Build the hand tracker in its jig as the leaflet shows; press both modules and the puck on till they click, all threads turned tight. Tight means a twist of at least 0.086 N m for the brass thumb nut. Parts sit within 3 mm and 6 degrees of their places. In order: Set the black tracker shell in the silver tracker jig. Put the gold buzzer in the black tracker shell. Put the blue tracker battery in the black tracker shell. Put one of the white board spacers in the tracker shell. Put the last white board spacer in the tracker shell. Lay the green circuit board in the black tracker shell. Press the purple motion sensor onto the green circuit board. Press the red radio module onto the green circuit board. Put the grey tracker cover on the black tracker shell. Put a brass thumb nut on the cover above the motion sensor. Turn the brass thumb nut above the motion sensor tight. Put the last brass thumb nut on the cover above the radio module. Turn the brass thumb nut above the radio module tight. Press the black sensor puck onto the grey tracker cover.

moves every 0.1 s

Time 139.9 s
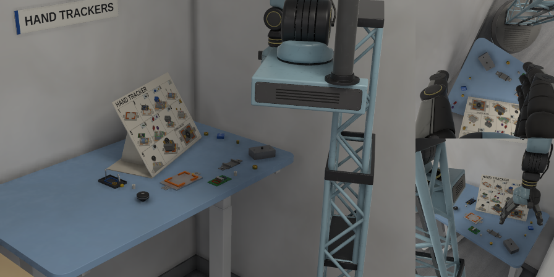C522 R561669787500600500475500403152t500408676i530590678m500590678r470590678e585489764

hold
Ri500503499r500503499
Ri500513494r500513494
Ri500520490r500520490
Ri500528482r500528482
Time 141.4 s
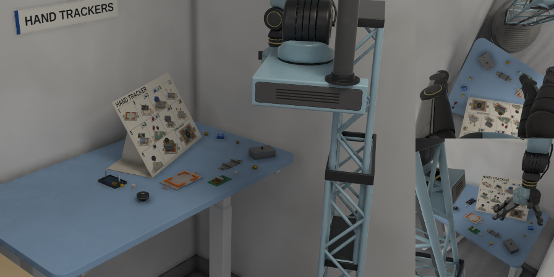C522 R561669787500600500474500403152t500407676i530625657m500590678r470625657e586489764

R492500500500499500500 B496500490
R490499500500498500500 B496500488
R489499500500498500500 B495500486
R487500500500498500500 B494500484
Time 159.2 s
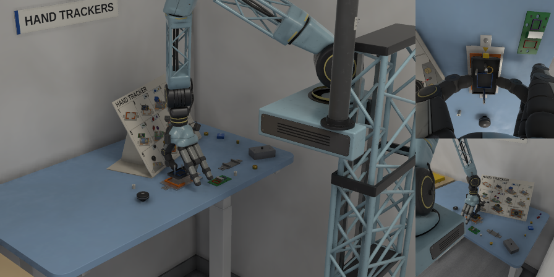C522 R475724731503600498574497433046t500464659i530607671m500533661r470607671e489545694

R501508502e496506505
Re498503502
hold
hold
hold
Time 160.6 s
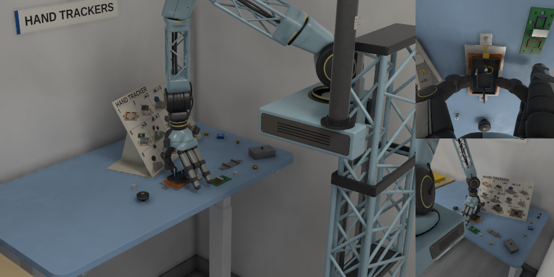C522 R474726730503600499574497433046t500464659i530607671m500533661r470607671e488548695

hold
hold
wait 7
R500500500500499499500
R500499501499499497500
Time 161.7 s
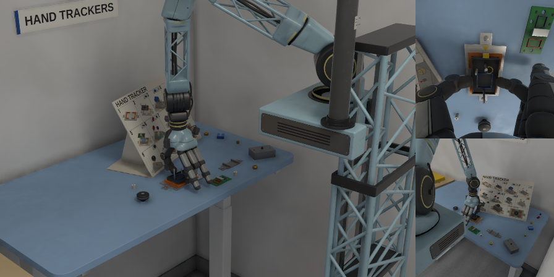C522 R474727730503600499574497433046t500464659i530607671m500533661r470607671e487548694

R500499501499500495500
R500499501499500495500
R500501500
R500503501500500499500
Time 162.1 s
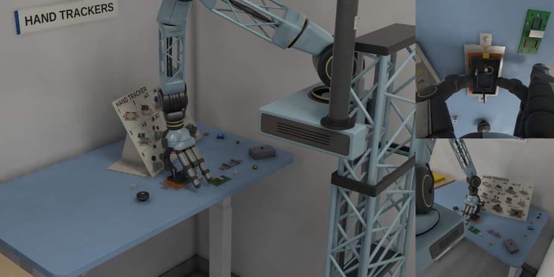C522 R474726730509600497574491434046t500464659i530607671m500533661r470607671e485552687

R500503500
hold
R500500499499500501500
R500501500497500503500
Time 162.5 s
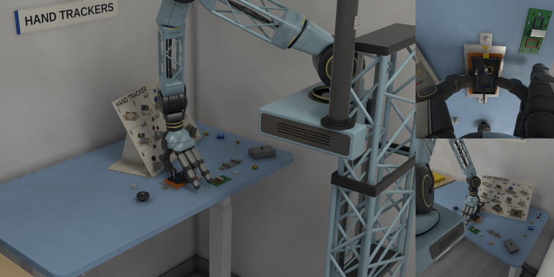C522 R474727730509600497574491434046t500464659i530607671m500533661r470607671e484552688

R499501502
hold
R499501500501500502500
R500502500503500504500
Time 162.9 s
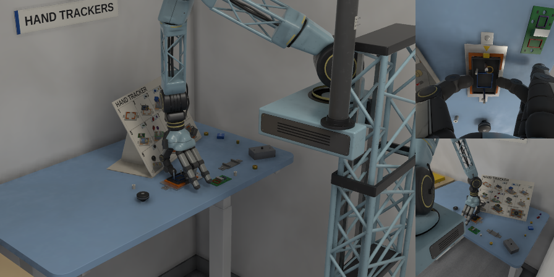C522 R474728730506600495575492434046t500464659i530607671m500534661r470607671e485551693

R502503501503500504500
R502502500503500503500
hold
hold
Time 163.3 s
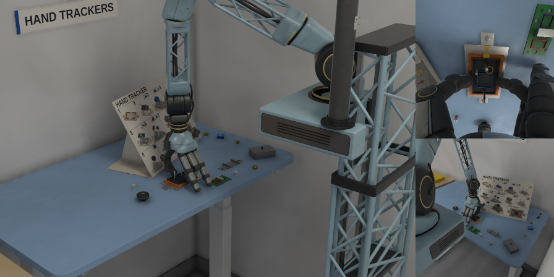C522 R474729730501600499575499434046t500464659i530607671m500534661r470607671e487549698

R500501500
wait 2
Rt500503499i500501500m500496500r500501500
R500500500t500500501m500499500
Rt500499501m500501501
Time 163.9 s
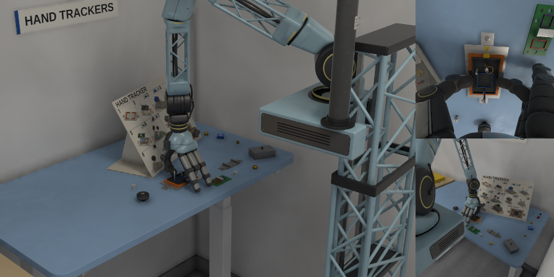C522 R474729730502600499575498434046t500464659i530607671m500534661r470607671e487549698

Rt500499502i500500501m500501502r500500501
Rt500498503m500502503r500498502
R501499500t500499502i500499501r500499501
R501497500i500502499m500501502r500501499
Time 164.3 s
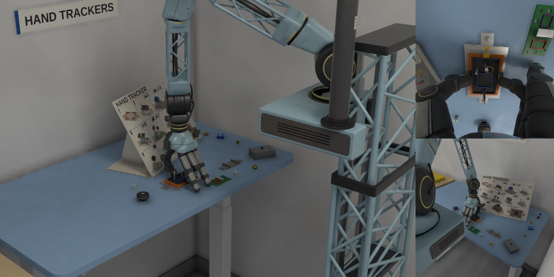C522 R474728730502600499575498434050t500462662i530602674m500536664r470605672e487549698

R500495500
R500492500t500499500i500509494r500507495
R500489500i500508495m500501500r500515489
R500488500t500498500i500514489r500514490
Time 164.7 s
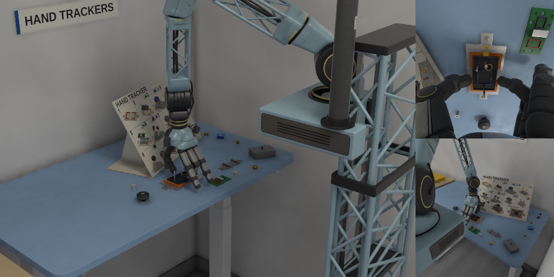C522 R474725730501600499575498434051t500462662i530611668m500537665r470609669e489546696

R500488500r500517487
R500491500
R500494500i500509492
Ri500508493
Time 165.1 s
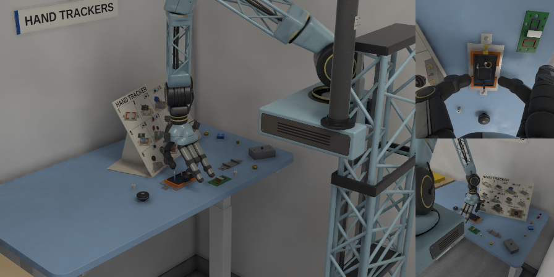C522 R474721730502600499575498434053t500461662i530617663m500537664r470622659e490544693

Rr500503497
Ri500507494
Ri500503497
Ri500505496r500503497
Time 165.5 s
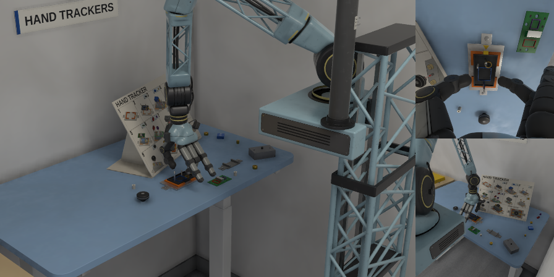C522 R474721730502600499575498434053t500461662i530622659m500537664r470622660e490544693

Rr500504496
hold
hold
R501493501t500503496m500497496r500503497
R503486503501500500500t500507496m500493496
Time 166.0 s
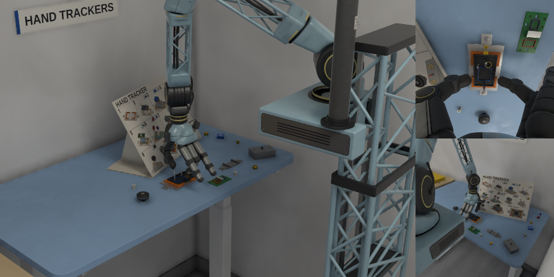C522 R474720730502600499575498434052t500461661i530625657m500537664r470622660e490543692

R509483512506498502500t500510496m500490496
R515485519511497504500t500509498m500489498
R516489523512496503500t500507499m500494499e516483519
R516493522511496502500m500495500e514488523
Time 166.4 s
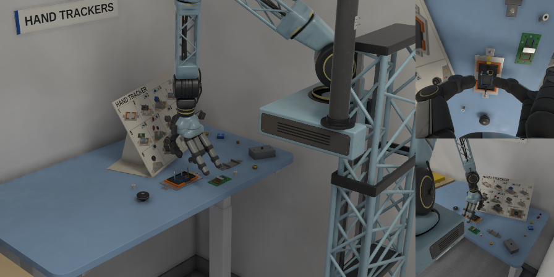C522 R479714738497599512577510437031t500471657i530625657m500526660r470621660e497535697

R514496519510496501500m500499500e516491534
R516496521510496500500i500498501m500498499r500503498
R519496529509494500500t500499500i500500499m500499500r500504497
R524496538508492498500t500502500i500501499m500498500
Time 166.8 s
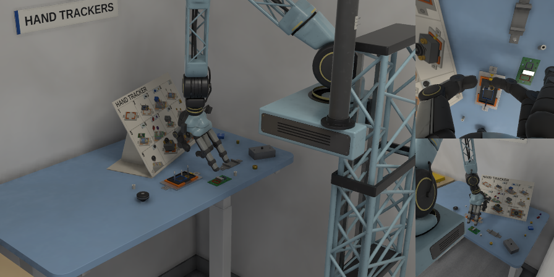C522 R486712748495597525581519445028t500473658i530623658m500524659r470623659e504532712

R528497546507491496500t500501500i500501499m500498500
R531498549504491494500t500503499i500498502m500495498r500498502
R532500549503491493500t500502500i500500501m500499500r500501499e503505516
R531501549503490492500i500500501m500498500r500501499e501508516
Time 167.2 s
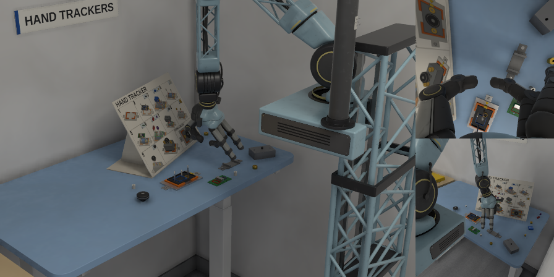C522 R499711768498595532589516458023t500474657i530623658m500520659r470623659e508532724

R531503549503491492500i500501499m500502501r500502498e501510518
R531504550503491492500t500501500
R531505549500491492500t500501500i500501499
R531505550497492492500i500503497r500503497
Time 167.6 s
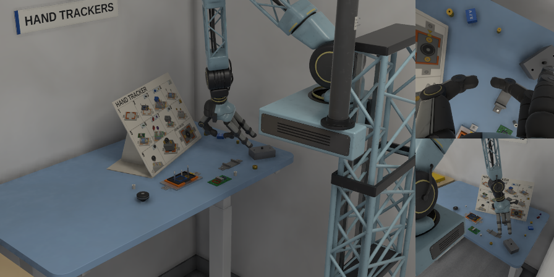C522 R512713790505594534596505472023t500475658i530621661m500522660r470622659e509537733

R530508548491493494500i500503497
R526509546484493496500i500504496
R524510542480494498500i500503497
R520510536481496500500i500503497
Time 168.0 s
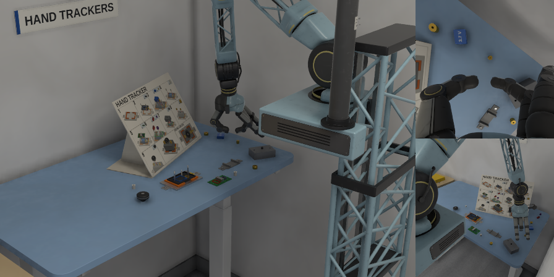C522 R524717809509598515598494482023t500476658i530620661m500522660r470622659e516543750

R516512527484498501500
R511513518490500501500
R507513511495500501500i500503497
R502510504
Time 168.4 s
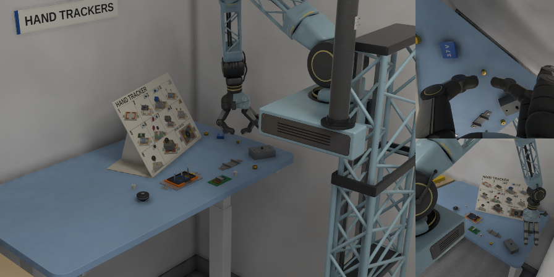C522 R529722817509600499598491485023t500476658i530619662m500522660r470622659e523551763

R500506501500500500500i500503497
Ri500507494
hold
hold
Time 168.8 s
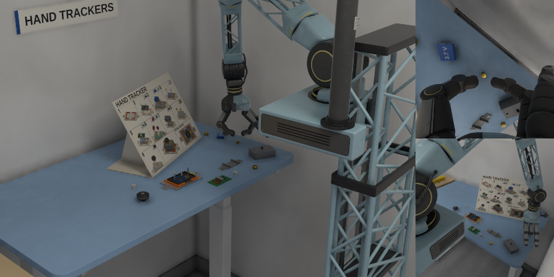C522 R529724818509600499598491485023t500476658i530622660m500522660r470622659e523553764

hold
hold
R500503499t500503500m500498500r500502498
R500507497t500505500m500496500
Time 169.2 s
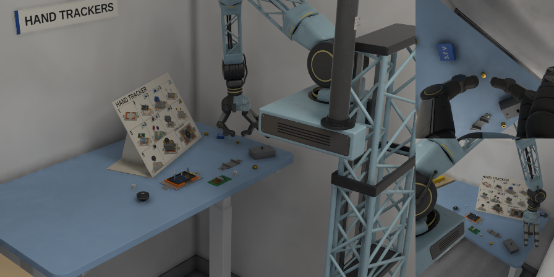C522 R529725817509600499598491485021t500477658i530625657m500521660r470622660e523553764

R500510497
R500510498t500504500m500496500r500503497
R500508499t500503500m500496500
R500507499t500503500m500496500
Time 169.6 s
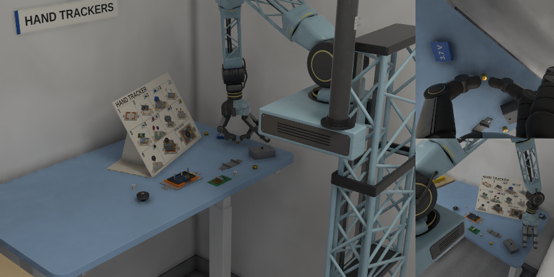C522 R529729816509600499598491485012t500481658i530625657m500516660r470621660e522556765

R500505500t500503500m500496501
Rt500504500m500496501
R500501500t500504500m500495500
Rt500504500m500495500
Rt500500499m500499499
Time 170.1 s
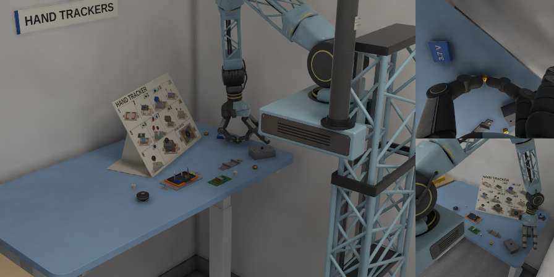C522 R529730816509600499598491485005t500484659i530625657m500513661r470621661e522557766

R501500500t500501498i500499501m500496497r500503498
R501498500t500502497i500496504m500494496r500499500
R500495500t500503498i500493506r500497502
R500492500t500504498i500492507r500492506
